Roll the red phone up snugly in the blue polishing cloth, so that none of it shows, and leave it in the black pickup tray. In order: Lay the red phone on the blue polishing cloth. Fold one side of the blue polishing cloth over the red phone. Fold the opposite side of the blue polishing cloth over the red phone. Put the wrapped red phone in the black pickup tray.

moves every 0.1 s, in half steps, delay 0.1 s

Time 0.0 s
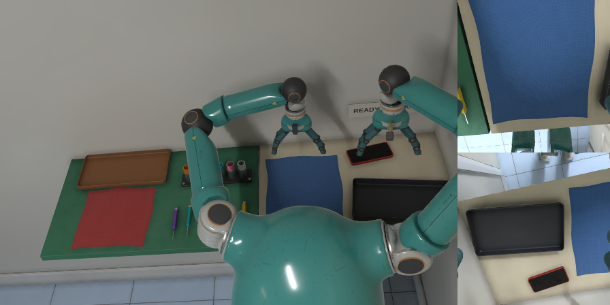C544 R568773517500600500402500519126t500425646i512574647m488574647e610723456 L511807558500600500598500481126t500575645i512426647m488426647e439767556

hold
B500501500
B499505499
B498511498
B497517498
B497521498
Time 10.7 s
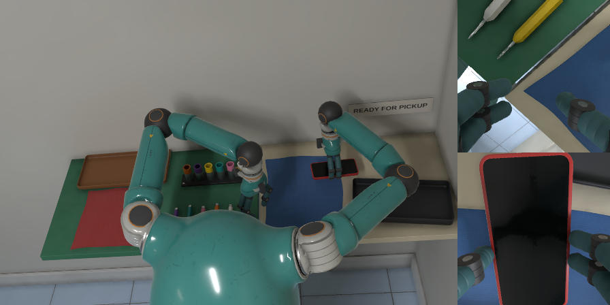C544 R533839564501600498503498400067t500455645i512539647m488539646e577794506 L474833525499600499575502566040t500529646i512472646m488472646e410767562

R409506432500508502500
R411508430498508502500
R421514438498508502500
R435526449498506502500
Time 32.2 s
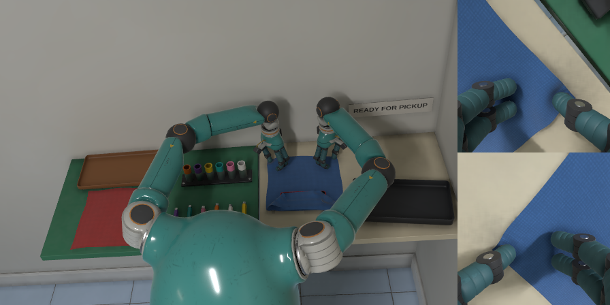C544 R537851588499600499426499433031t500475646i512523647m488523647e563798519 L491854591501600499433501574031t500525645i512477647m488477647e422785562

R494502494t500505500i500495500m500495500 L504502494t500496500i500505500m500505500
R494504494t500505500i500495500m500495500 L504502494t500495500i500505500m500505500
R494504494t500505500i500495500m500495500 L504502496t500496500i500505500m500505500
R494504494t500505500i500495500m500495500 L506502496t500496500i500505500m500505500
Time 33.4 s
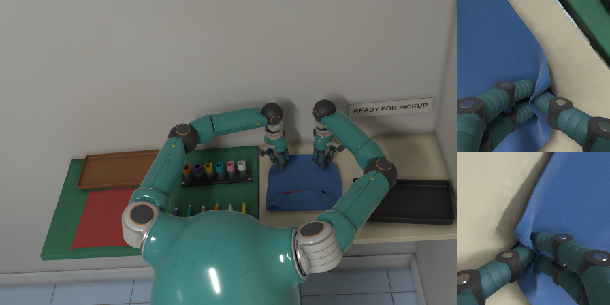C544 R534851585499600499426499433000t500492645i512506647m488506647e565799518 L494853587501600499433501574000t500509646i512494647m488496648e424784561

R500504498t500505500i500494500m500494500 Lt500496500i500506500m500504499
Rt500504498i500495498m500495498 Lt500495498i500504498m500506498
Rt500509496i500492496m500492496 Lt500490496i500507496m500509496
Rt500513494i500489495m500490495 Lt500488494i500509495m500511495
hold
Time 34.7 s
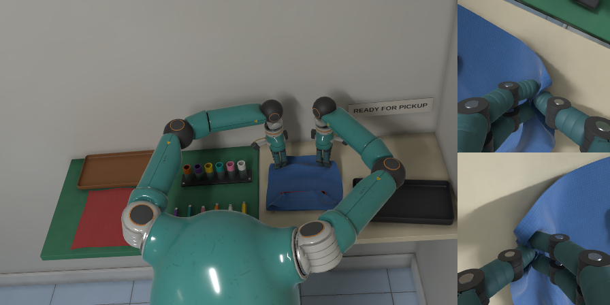C544 R533842577499600499465498406000t500492646i512505648m488505648e569795514 L494844580501600498475502597000t500509646i512496647m488496648e422780562

R497474446498436500500 L499472444500564500500e490480500
R497480442498436502500 L497480440498564502500
R497484440498436502500 L497484440498564500500
R497490438498436502500 L497490438500564500500
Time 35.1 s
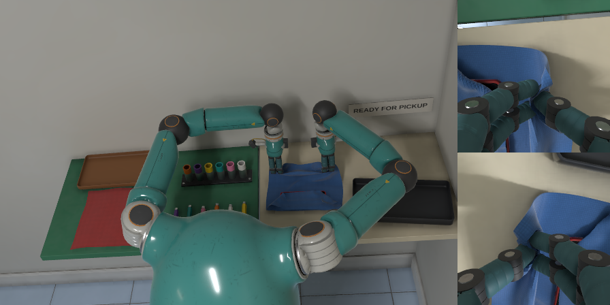C544 R532836564500600498518498402000t500493646i512505648m488505648e577791506 L493838566500600498528502596000t500509646i512496647m488496648e418775562

R497496438500436500500 L497496438500564500500
R497502438500438500500 L497500438500564502500
R497508438498436500500 L497508438498564502500
R497514440498436502500 L499514438498564500500
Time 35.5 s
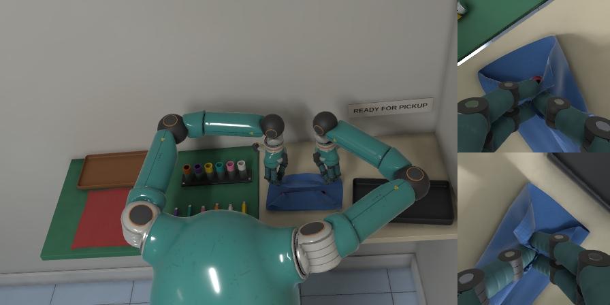C544 R532836552501600499556498417000t500493646i512504648m488505648e581790500 L492837554499600499565502576000t500508646i512496647m488496648e418774562

R495520442498436502500 L499520442498562500500
R497524444500436502500 L497524444500564500500
R499528450500436500500 L497528450500564500500
R497532454498436500500 L499532456500564500500
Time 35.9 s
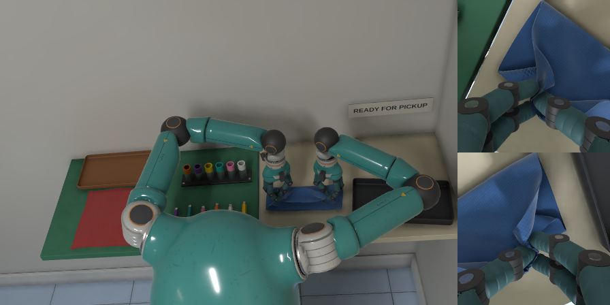C544 R531840540502600500588498453000t500493646i512504648m488505648e586791492 L492842542498600499593502537000t500508646i512496647m488496648e420777562

R497536462498440500500 L499536464498560500500
R499538470500444502500e510504476 L499538470498554502500
R500532480500456502500 L498532480500542500500
R500522488500472500500 L500522488500528500500
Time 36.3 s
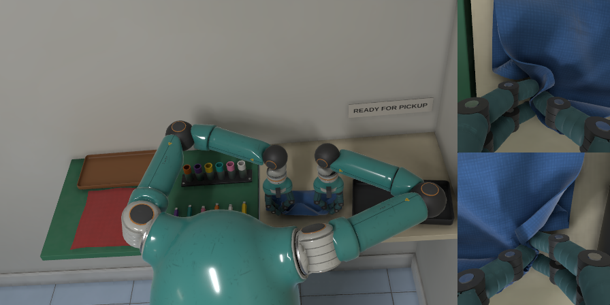C544 R531848532502600500600498494000t500493646i512504648m488505648e588792487 L491849534498600500600502496000t500508646i512496647m488496648e423781561

R498514494500486500500 L500514494500514500500
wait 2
L500500500500500500500
hold
Rt500510495i500492496m500492496 Lt500490496i500507497m500509496
R500498500t500493501i500509501m500509501 L500498502t500498498i500499499m500500498
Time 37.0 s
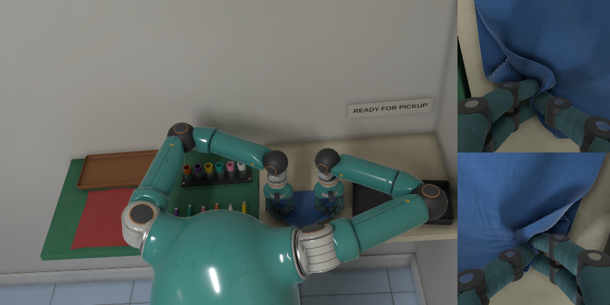C544 R531850531502600500600498503000t500493646i512504648m488505648e589793486 L491851533498600500599502486000t500508646i512496647m488496648e424783561

R500496498t500469502i500530502m500531502 L498494500t500511499i500485500m500486499
R500490498t500455500i500543500m500546500 L496488500t500518500i500479500m500480499
R500482498500498500500 L492482498t500518500i500480500m500479499
R500472498500492500500t500478497i500526497m500524497 L488470498i500488500m500487500
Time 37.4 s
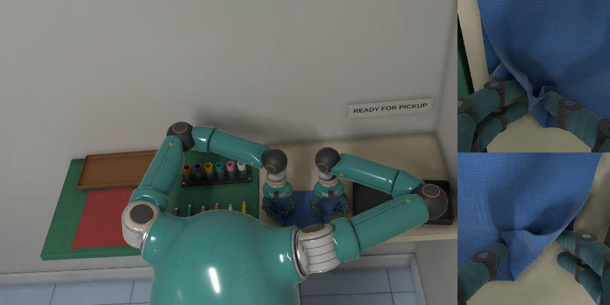C544 R531849531502600500600498503060t500460648i512535650m488537650e589793485 L491850533498600500599502486021t500521646i512482647m488483647e423783561

R498464500500480500500 L484462498t500504500i500495500m500494500
R494458502500464500500 L480458498
R486462508500452500500 L474458501e474468503
R472474517500442500500 L466462507
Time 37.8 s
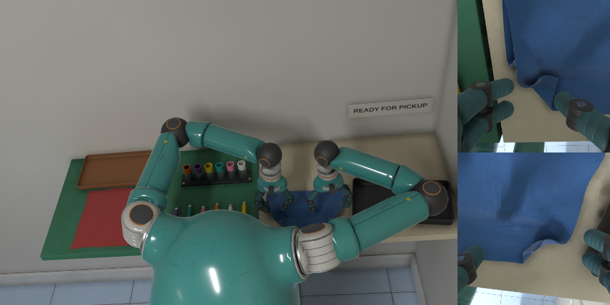C544 R530841531502600501597498523091t500446646i512553647m488553647e589790486 L487842533498600500599502486036t500527646i512474647m488474647e420778562

R461488527500438500500 L460468511
R457496531500438500500 L456472515
R457500531500438500500 L454476517
R457502531500438500500 L454476515
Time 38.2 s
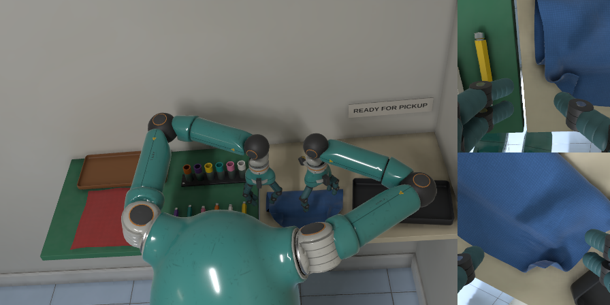C544 R521838537501600502574498568091t500445646i512554647m488553647e583792498 L477834536498600500599502486036t500527646i512474647m488474647e408772563

R459502531500438500500e467506545 L454476515
R457500531500436500500 L454476517
R459500529500438500500 L454476517
R465502525500442500500 L460480515
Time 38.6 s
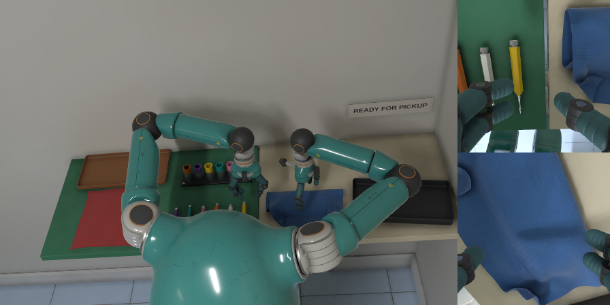C544 R513838543501600502540498591091t500445646i512554647m488554647e577794506 L468830539498600500599502486036t500527646i512474647m488474647e400770563

R472500521500448500500 L466482511
R480500516500462500500 L476488508
R488500510502476502500 L484492506
R494500504 L494496502
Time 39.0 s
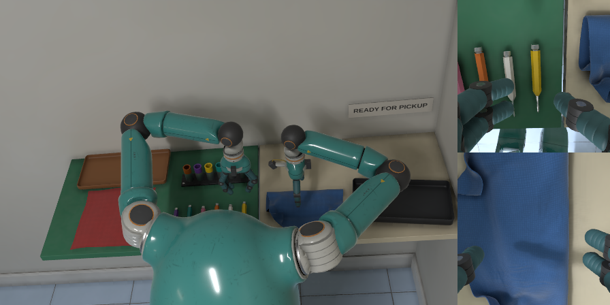C544 R507839548500600502506498600091t500445646i512554647m488554647e572795512 L461826542498600500599502486036t500527646i512474647m488474647e390769562

R498500500500498500500
R500500500
hold
R504504500
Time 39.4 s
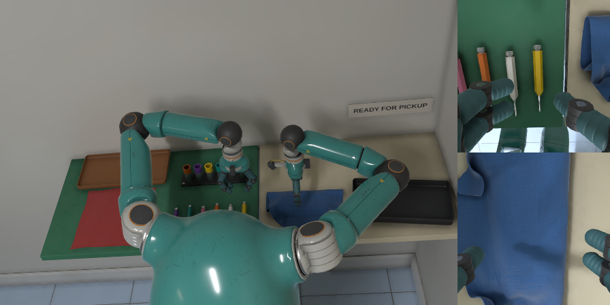C544 R507839548500600502505498600091t500445646i512554647m488554647e571795512 L461826542498600500599502486036t500527646i512474647m488474647e390769562

R510516500
R516530500500502500500
R516540502500504500500
R512544502500504500500
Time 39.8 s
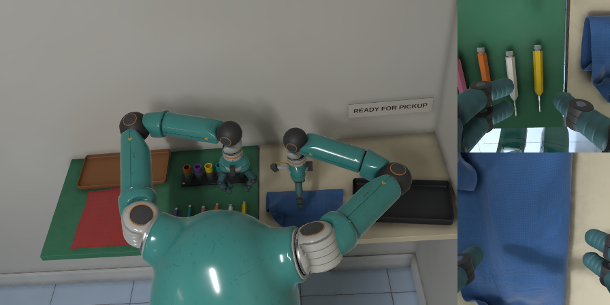C544 R509843548500600502507498600091t500445646i512554647m488554647e573797511 L461826542498600500599502486036t500527646i512474647m488474647e390769562

R506538500
R502530500500502500500
R500524500
R500520500
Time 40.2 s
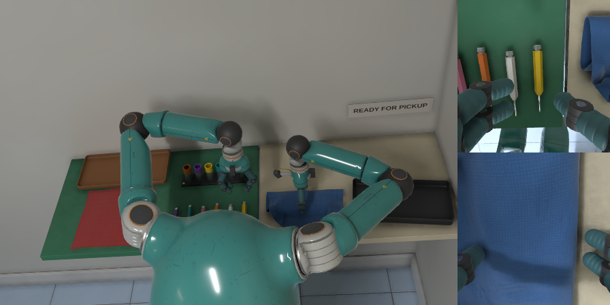C544 R510850548500600502508498600091t500445646i512554647m488554647e574801509 L461826542498600500599502486036t500527646i512474647m488474647e390769562

hold
R500508498
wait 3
Rt500506501i500496500m500496500
Rt500514500i500489500m500489500
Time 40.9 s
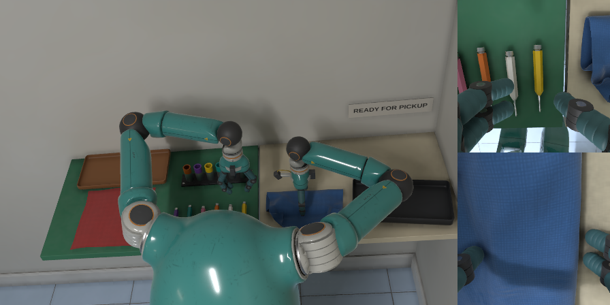C544 R510851548500600501508499600091t500445645i512554647m488554647e574801509 L461826542498600500599502486036t500527646i512474647m488474647e390769562

Rt500513500i500488500m500488500
Ri500488500m500488500
Ri500490500m500495500
Rt500494500i500495500m500495500
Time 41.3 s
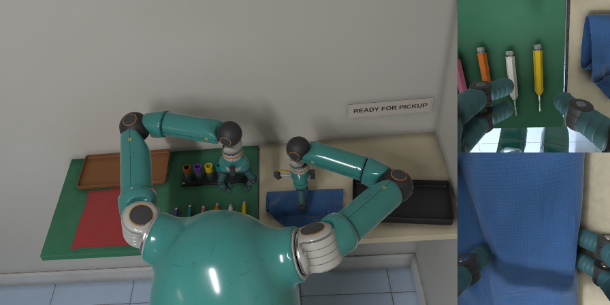C544 R510851548500600501509499600074t500453645i512544647m488544647e574801509 L461826542498600500599502486036t500527646i512474647m488474647e390769562

Ri500495500m500495500
Ri500495500m500495500
Ri500495500m500495500
Rt500502500i500499500m500499500
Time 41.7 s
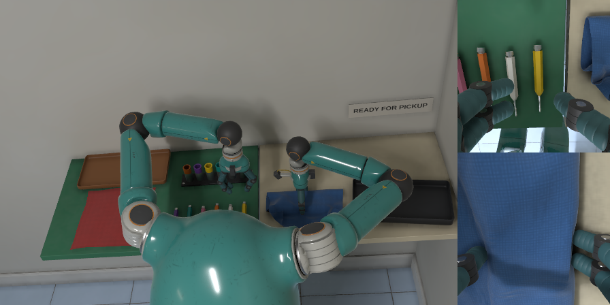C544 R510851549500600502509498600076t500449645i512542647m488542647e574801509 L461826542498600500599502486036t500527646i512474647m488474647e390769562

Rt500514500i500492499m500492499
Rt500524498i500484498m500484498
Rt500532496i500478497m500478497
Ri500478497 L500500502
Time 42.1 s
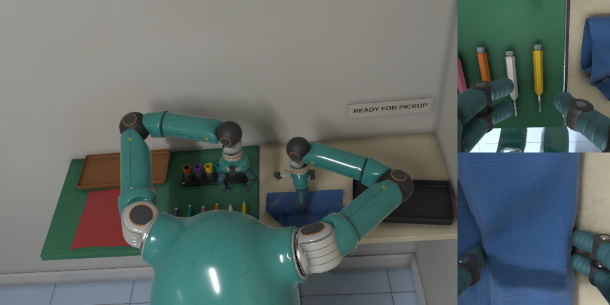C544 R510851548500600502509498600072t500452645i512541646m488540646e574802509 L461826542498600501599502486036t500527646i512474647m488474647e390769562

Rt500531495m500478496
hold
hold
hold
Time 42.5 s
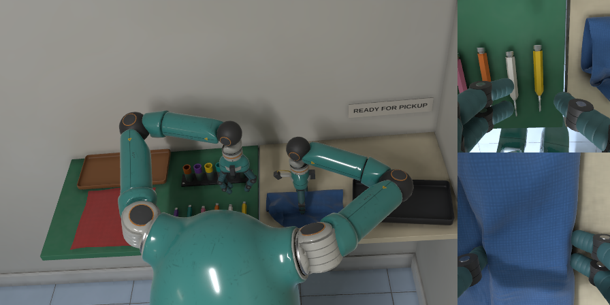C544 R510851548500600502509498600071t500452645i512541646m488540646e574802509 L461826542498600501599502486036t500527646i512474647m488474647e390769562

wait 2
R500498500
R500484500
R500458502
R502434502t500529495i500478496m500478496
R502416502t500527495i500477496m500478496e500448506
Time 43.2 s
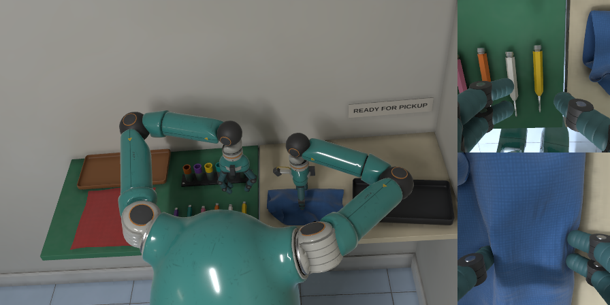C544 R510846548500600502508498600063t500458645i512538647m488538646e574799509 L461826542498600500599502486036t500527646i512474647m488474647e390769562

R508406500t500525495i500478495m500479496e506426500
R532412505t500524496i500479496e516428484
R560430505498502500500t500523496i500480496m500480496e529452467
R586458508500504500500t500522496e539474449
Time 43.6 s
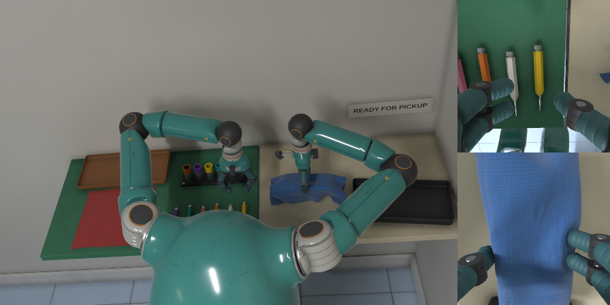C544 R517826549500600502509498600062t500459645i512538647m488538647e577784506 L461826542498600500599502486036t500527646i512474647m488474647e390769562

R602486510500504500500e543488439
R608498510500504500500m500481497e539494439
R608500510t500521497e533494443
R608502512500504500500i500481497e529490445
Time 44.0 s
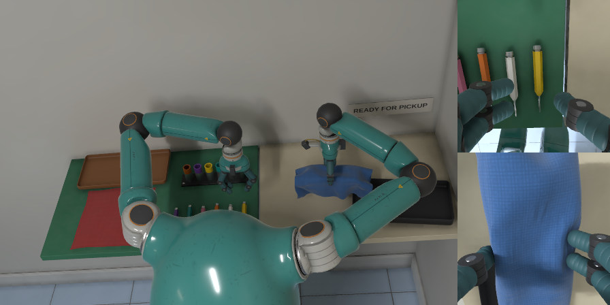C544 R536824550500600502512498599062t500459645i512538647m488538647e584782496 L461826542498600500599502486036t500527646i512474647m488474647e390769562

R608502512
R610502510500504498500
R608504510t500520497m500482497
R606508510500504498500i500482497m500483497
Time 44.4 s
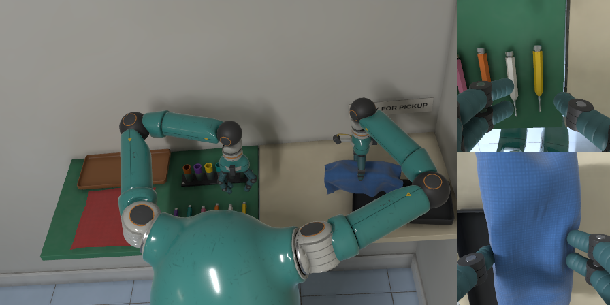C544 R560824553500600502514499599062t500458645i512538647m488538647e589781485 L461826542498600501599502486036t500527646i512474647m488474647e390769562

R606512510t500519497i500483497
R600514508
R592514508502502498500
R570512505m500484497
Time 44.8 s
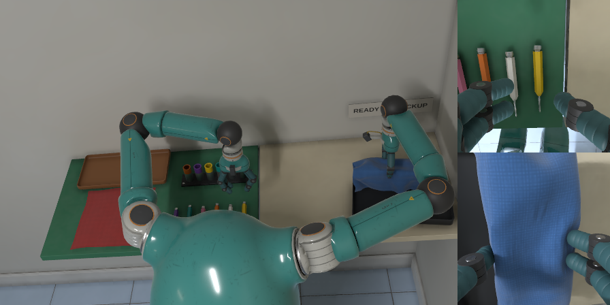C544 R582827555500600501516499599062t500458645i512538647m488538647e590781481 L461826542498600501599502486036t500527646i512474647m488474647e390769562

R546508503i500484497
R520502502t500518498
hold
hold
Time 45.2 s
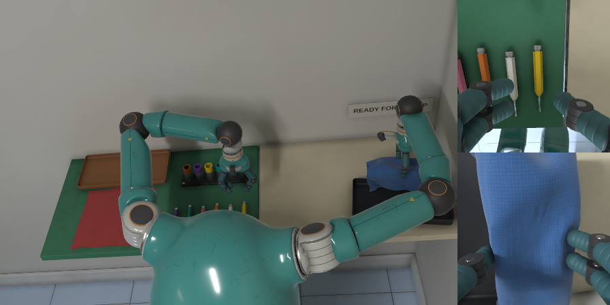C544 R590829555500600502516498599062t500458645i512538647m488538647e591782480 L461826542498600500599502486036t500527646i512474647m488474647e390769562

Rt500519497
R500500500i500483497m500483497
hold
hold
hold
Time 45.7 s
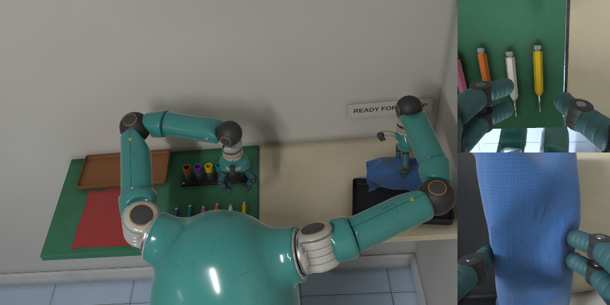C544 R590829555500600502516498599062t500458645i512538647m488538647e591782480 L461826542498600500599502486036t500527646i512474647m488474647e390769562

hold
R498510490
R496522480
R495530468502500500500
R495532462506500500500
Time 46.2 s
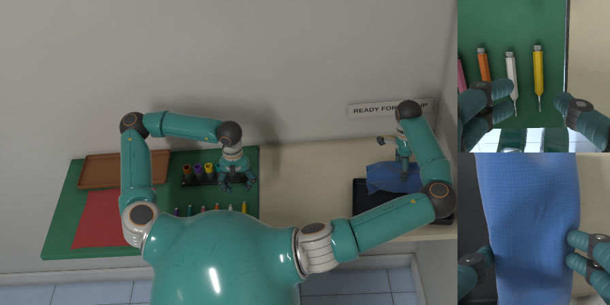C544 R590832553501600502516498599062t500458645i512538647m488538647e591782478 L461826542498600500599502486036t500527646i512474647m488474647e390769562

R495532456508500500500
R493526454508500500500
R493524458508500498500
R493526464508500498500
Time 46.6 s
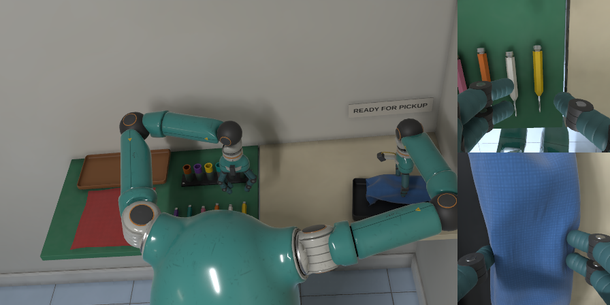C544 R588839544501600508516492598062t500458645i512538647m488538647e594779466 L461826542498600500599502486036t500527646i512474647m488474647e390769562

R495528470508500500500
R496526476508500500500
R498524480506500500500
R498522482504500500500
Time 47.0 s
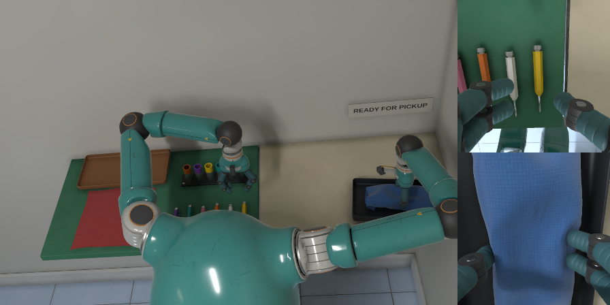C544 R587845538502599514516486598062t500458645i512538647m488538647e594775457 L461826542498600500599502486036t500527646i512474647m488474647e390769562

R498518484
R498514488
R498508492
hold
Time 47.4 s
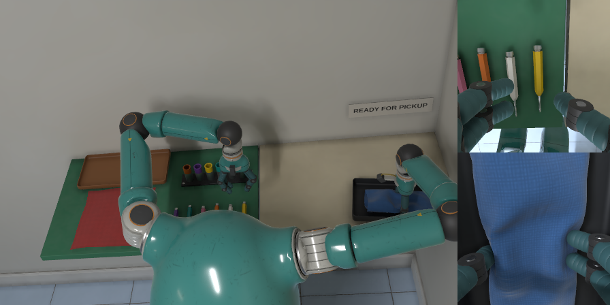C544 R587849535502599515516485597062t500458645i512538647m488538647e593773454 L461826542498600500599502486036t500527646i512474647m488474647e390769562

R500500500
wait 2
Rt500515498i500487498m500487498
R500498500t500504500i500498499m500498499
R500496500t500494501i500509500m500509500
R500494500t500492500i500511499m500511499
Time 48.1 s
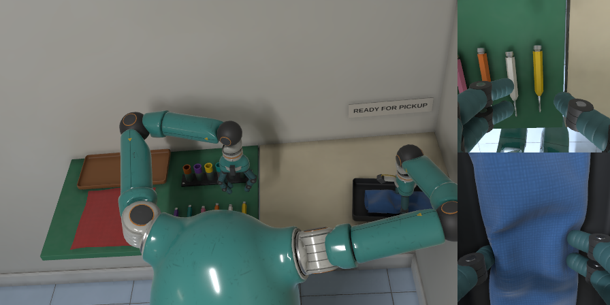C544 R587849535502599515516485598063t500458645i512538647m488538647e593773454 L461826542498600500599502486036t500527646i512474647m488474647e390769562

R500484500t500491500i500511500m500511500
R500468502t500495500i500505500m500505500
R500442502496500500500t500498500i500502500
R500420502492500500500
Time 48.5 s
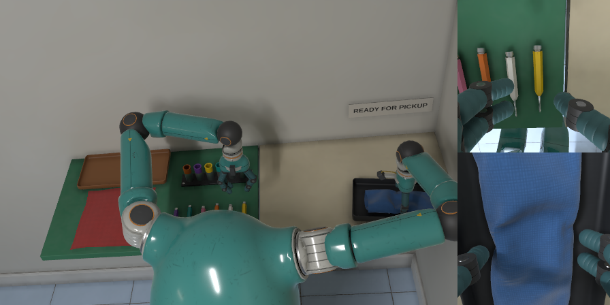C544 R587843535502599515516485598082t500450646i512549647m488549647e593772453 L461826542498600500599502486036t500527646i512474647m488474647e390769562

R500408502488500502500
R500406502486500502500
R500422502486500502500
R500444502488500502500e499502530
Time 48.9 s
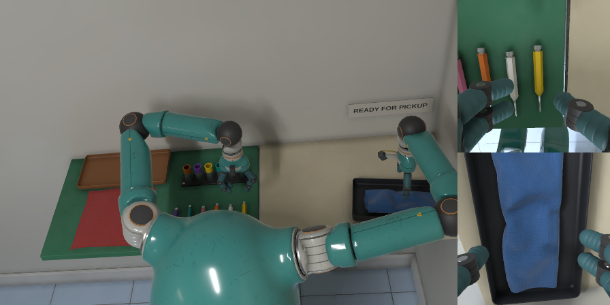C544 R587824535501600507516493598082t500450646i512549647m488549647e593771456 L461826542498600500599502486036t500527646i512474647m488474647e390769562

R500470502492500502500
hold
hold
hold
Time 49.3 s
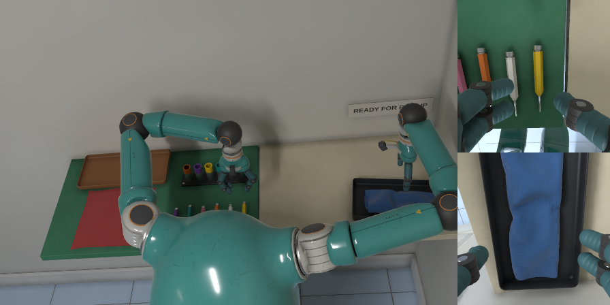C544 R587818535500600502516498599082t500450646i512549647m488549647e593772460 L461826542498600500599502486036t500527646i512474647m488474647e390769562

hold
hold
hold
hold
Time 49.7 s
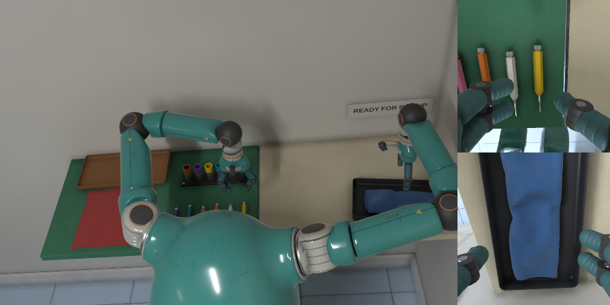C544 R587819535500600502516498599082t500450646i512549647m488549647e593772460 L461826542498600500599502486036t500527646i512474647m488474647e390769562

hold
hold
hold
hold
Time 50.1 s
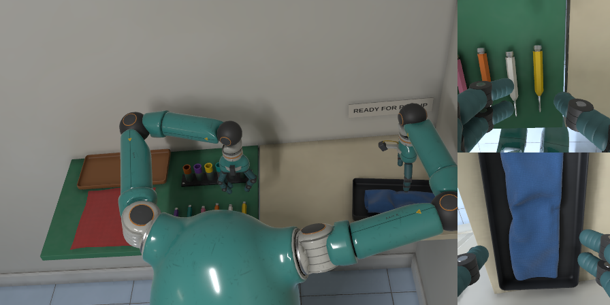C544 R587819535500600502516498599082t500450646i512549647m488549647e593772460 L461826542498600500599502486036t500527646i512474647m488474647e390769562

done
